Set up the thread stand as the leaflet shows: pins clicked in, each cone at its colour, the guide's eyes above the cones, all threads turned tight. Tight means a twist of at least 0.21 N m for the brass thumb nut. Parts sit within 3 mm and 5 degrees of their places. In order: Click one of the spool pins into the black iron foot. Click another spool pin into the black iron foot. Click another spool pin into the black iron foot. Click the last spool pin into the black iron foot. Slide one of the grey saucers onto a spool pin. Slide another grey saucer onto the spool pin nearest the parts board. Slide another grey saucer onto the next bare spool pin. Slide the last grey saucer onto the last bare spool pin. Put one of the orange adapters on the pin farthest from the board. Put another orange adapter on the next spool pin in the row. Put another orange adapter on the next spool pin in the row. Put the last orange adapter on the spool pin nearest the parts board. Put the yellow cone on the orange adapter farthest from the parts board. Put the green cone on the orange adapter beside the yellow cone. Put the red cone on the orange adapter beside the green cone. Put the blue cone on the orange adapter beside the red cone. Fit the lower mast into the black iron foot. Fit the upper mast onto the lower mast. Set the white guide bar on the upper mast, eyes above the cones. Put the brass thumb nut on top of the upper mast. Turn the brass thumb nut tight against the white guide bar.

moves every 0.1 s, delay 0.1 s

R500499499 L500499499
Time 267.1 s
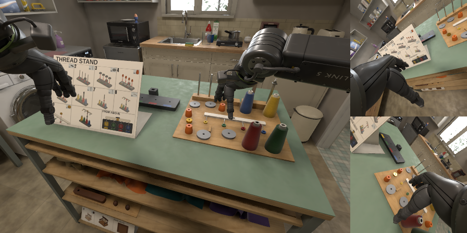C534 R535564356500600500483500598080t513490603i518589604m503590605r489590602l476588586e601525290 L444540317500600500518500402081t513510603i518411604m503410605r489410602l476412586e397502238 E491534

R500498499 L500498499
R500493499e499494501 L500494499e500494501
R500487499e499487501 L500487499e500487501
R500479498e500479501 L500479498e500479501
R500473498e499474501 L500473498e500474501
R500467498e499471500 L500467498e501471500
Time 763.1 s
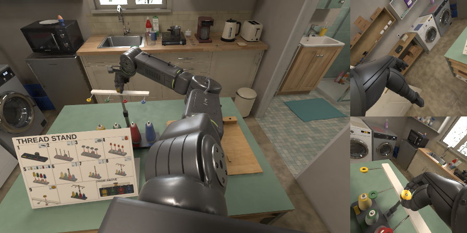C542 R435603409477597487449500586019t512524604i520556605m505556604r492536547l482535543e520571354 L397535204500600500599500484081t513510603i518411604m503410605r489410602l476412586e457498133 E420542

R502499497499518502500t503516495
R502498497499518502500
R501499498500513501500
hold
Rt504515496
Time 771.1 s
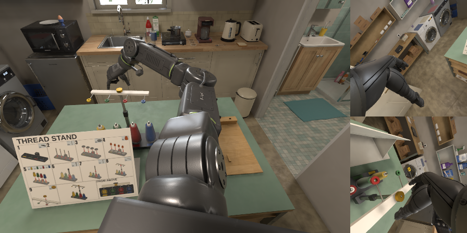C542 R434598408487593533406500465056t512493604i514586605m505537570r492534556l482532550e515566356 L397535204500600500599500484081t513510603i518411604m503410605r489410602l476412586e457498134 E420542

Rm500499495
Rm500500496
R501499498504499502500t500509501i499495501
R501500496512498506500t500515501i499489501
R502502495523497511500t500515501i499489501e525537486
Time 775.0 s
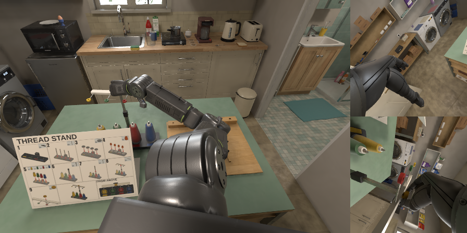C542 R434604408476547585404498473009t512524604i513556604m505536554r492534549l482534544e528597340 L397536205500600500599500484081t513510603i518411604m503410605r489410602l476412586e456498134 E420542

R498498498501524500500
R497498498501525500500
R497498498501527500500
R497498498500527500500t505533484i506470486m500501499r499501499l500501499
R497498499500528500500
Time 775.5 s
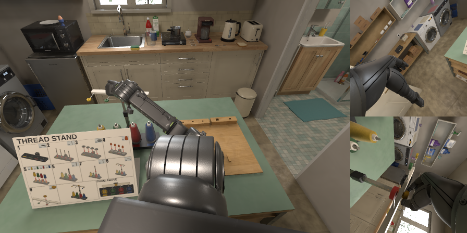C542 R434604408506547588400498508010t512524604i513555604m505537553r492535548l482535543e515608334 L397536205500600500599500484081t513510603i518411604m503410605r489410602l476412586e457498134 E420542

R497498499500528500500
R497498499501528500500
R498498499501526500500
R498498499501523500500
R499498499500517499500e470500495
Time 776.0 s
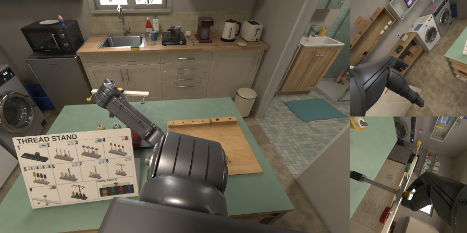C542 R433604408539547579411497546010t511523604i513555604m505538552r491535547l482536543e498612330 L397536205500600500599500484081t513510603i518411604m503410605r489410602l476412586e457498134 E420542

R500498498500511499500
Re483502493
R501498498
R502498498500496500500e498504494
R503498497500490500500
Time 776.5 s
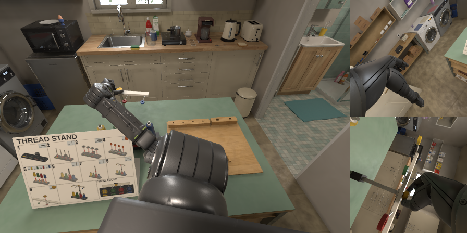C542 R433604408548547574417498556010t511523604i513555604m505538552r491535547l482536543e489613328 L397535205500600500599500484081t513510603i518411604m503410605r489410602l476412586e457498134 E420542

R504498497500482500500
R505498497500477500500
R505498497500475500500
R504498498500477500500
R503499498500484501500
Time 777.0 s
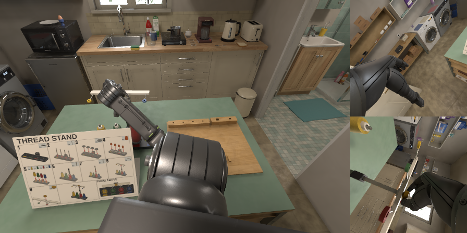C542 R434604408526547584405498531010t512524604i513556605m505538552r491535547l482536543e499614328 L397535205500600500599500484081t513510603i518411604m503410605r489410602l476412586e457498134 E420542

hold
hold
R500498498
hold
hold
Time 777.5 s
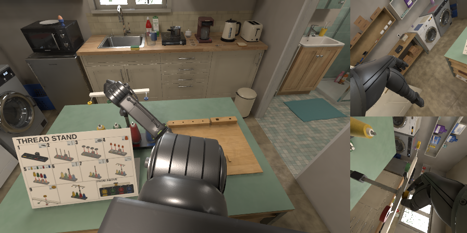C542 R434604408517547586402498521010t512524604i513556605m505538552r491535547l482536543e505613330 L397536205500600500599500484081t513510603i518411604m503410605r489410602l476412586e457498134 E420542

R501498499501500500500
hold
hold
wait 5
R500498499500506500500
R499498499500511500500
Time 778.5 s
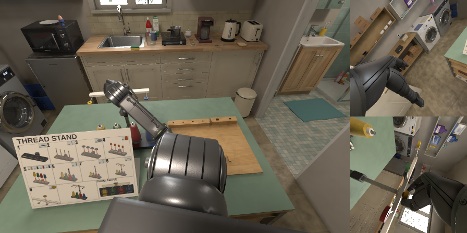C542 R434604408517547587402498521010t512524604i513556605m505538552r491535547l482536543e505613330 L397535205500600500599500484081t513510603i518411604m503410605r489410602l476412586e457498134 E420542

R499498498500511500500
hold
hold
hold
hold
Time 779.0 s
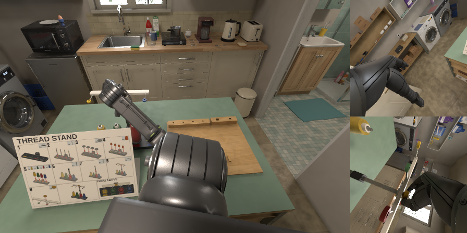C542 R434604408527547584405498531010t512524604i513556605m505538552r491535547l482536543e500614329 L397536205500600500599500484081t513510603i518411604m503410605r489410602l476412586e457498134 E420542

hold
hold
R500499499500498500500
R501498498500497500500
hold
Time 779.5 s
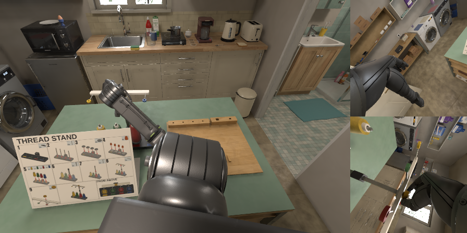C542 R433604408526547584405498531010t512524604i513556605m505538552r491535547l482536543e500614329 L397535205500600500599500484081t513510603i518411604m503410605r489410602l476412586e457498134 E420542

R502498498500498501500
hold
hold
hold
Rt503525490i504477491r500501500
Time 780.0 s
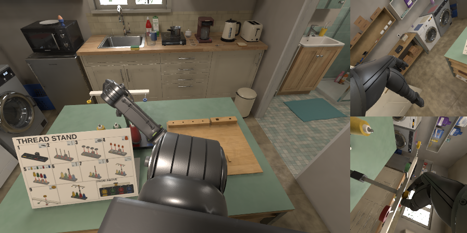C542 R433604408524547585404497528010t512524604i513556605m505538552r491535547l482536543e502614329 L397535205500600500599500484081t513510603i518411604m503410605r489410602l476412586e457498134 E420542

Rt501509498i501492498r500501500
Rt500499500i500501500r500499500
R501498499t500499500i500501500r500499500
Rt500499500i500501500
Rt500498500i500502500
Rt500494499i500505500m500500502r500500501l500499501
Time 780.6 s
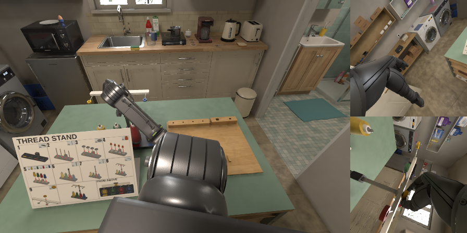C542 R433604408524547585404497528014t512521605i512558605m505538552r491535547l482536542e501614329 L397535205500600500599500484081t513510603i518411604m503410605r489410602l476412586e457498134 E420542

Rt500490499i500510500m500499505r500499503l501498502
Rt500493500i500507500r500499506l501498504
Ri500502500m500500505l500499503
Rm500500505l500501503
Rr500500502l500500503
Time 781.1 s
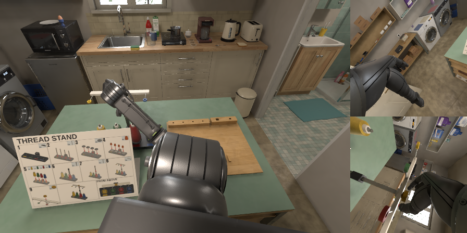C542 R433604408524547585404497528026t512513604i512567605m505537558r492534552l482533546e501614329 L397536205500600500599500484081t513510603i518411604m503410605r489410602l476412586e457498134 E420542

Rm500499503r500500502l501499503
R501498499
R501497499r500500502l500500501
R501493499r500500501l500500501
R501489498
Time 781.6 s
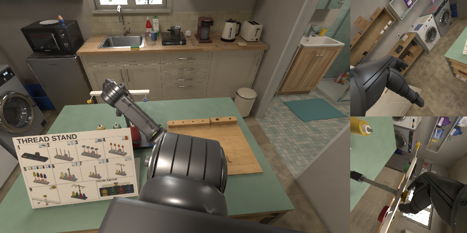C542 R433603408524547585404497528025t512512604i512565605m505536562r492534555l482533550e501614329 L397535205500600500599500484081t513510603i518411604m503410605r489410602l476412586e457498134 E420542

R502484497498498500500
R504480495496495501500
R507479492492492502500
R509480490490489503500
R510483487487486503500
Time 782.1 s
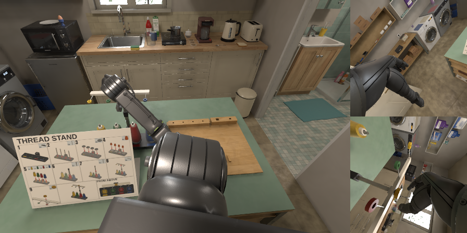C542 R434598407519551584403498524025t512512604i512565605m505536562r492534555l482533550e502611332 L397536205500600500599500484081t513510603i518411604m503410605r489410602l476412586e457498134 E420542

R511484486486484503500e518486513
R511485486485484504500e523482516
R511484486485484504500e525479517
R511485486484484504500e524478517
R511485486484484504500e522478515
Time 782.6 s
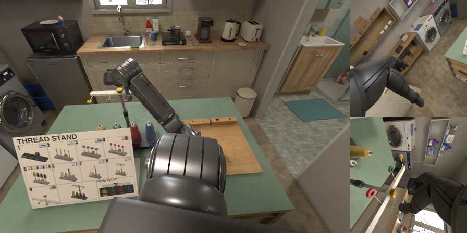C542 R437592402499567574400496503025t512512604i512565605m505536562r492534555l482533550e510606337 L397536205500600500599500484081t513510603i518411604m503410605r489410602l476412586e457498134 E420542

R511485486484484504500e521478514
R511485486485484504500e518478512
R510486487486485503500e516479511
R509488489487486503500e514481509
R507491492490490502500e512484507
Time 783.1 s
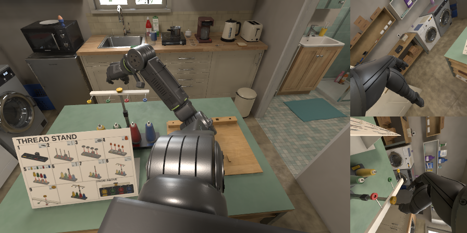C542 R441586395480581556402489481025t512512604i512565605m505536562r492534555l482533550e518597343 L397536205500600500599500484081t513510603i518411604m503410605r489410602l476412586e456498134 E420542

R505494494493493502500e509488505
R503496496
hold
hold
hold
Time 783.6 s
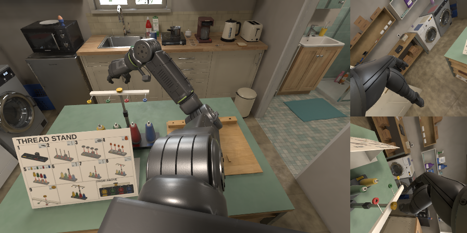C542 R442584393473585545405485473025t512512604i512565605m505536562r492534555l482533550e522593345 L397536205500600500599500484081t513510603i518411604m503410605r489410602l476412586e456498134 E420542

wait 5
R501500499
hold
hold
hold
hold
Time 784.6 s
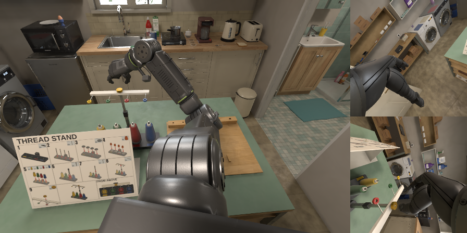C542 R442584393473585545405485473025t512512604i512565605m505536562r492534555l482533550e522593345 L397536205500600500599500484081t513510603i518411604m503410605r489410602l476412586e456498134 E420542

hold
hold
hold
hold
hold
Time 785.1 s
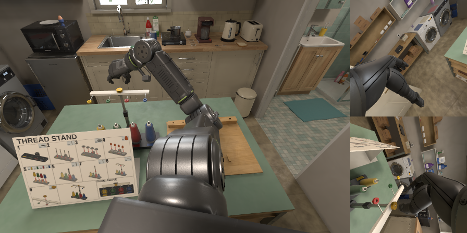C542 R442584393473585545405485473025t512512604i512565605m505536562r492534555l482533550e522593345 L397536205500600500599500484081t513510603i518411604m503410605r489410602l476412586e456498134 E420542

done
